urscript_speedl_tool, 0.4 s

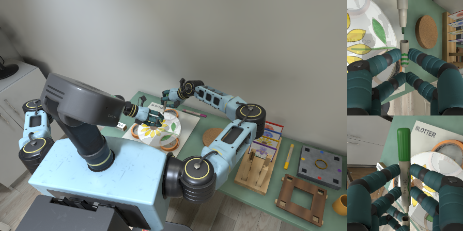R -115 748 797, -64 66 39, 73 68 5, 9, tips 18 -12 130, 19 13 130, -19 13 131, -19 -11 131. L -147 781 692, 74 67 7, 64 -66 -40, 5, tips 19 10 130, 19 -12 130, -19 -3 127, -19 6 128. Base. Camera 923, -7 73 68, 99 10 0

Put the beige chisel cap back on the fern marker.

speedl(in_tool([0.001, -0.001, 0.000, 0.00, 0.00, 0.00]), a=5) # right
rq_move(255) # right
set_thumb([0.000, 0.000, 0.000]) # right
set_index([0.000, 0.000, 0.000]) # right
set_middle([0.000, 0.000, 0.000]) # right
set_ring([0.000, 0.000, 0.000]) # right
speedl(in_tool([0.014, -0.004, 0.005, -0.07, 0.00, 0.00]), a=5) # left
rq_move(255) # left
set_thumb([0.000, 0.000, 0.000]) # left
set_index([0.000, 0.000, 0.000]) # left
set_middle([0.000, 0.000, 0.000]) # left
set_ring([0.000, 0.000, 0.000]) # left
set_base([0.000, 0.000, 0.000])
